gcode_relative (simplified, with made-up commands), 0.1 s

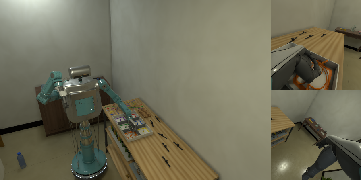R 505 -258 638, 0 0 -100, 100 0 0, 96, tips 15 -12 123, 21 106 124, 4 106 125. L 467 372 63, 43 -56 -70, -73 -68 10, 0, tips 17 -39 107, 19 -52 108, 7 -45 65. Base. Camera 1828 -469 1406, -75 48 -46, 53 85 3

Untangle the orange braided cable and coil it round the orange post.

T2 G91 G1 X-4.1 Y-1.7 Z-4.4 A4.4 B0.3 C-3.0 S0.0
T2 M100 (middle) 0.0 0.0 1.1
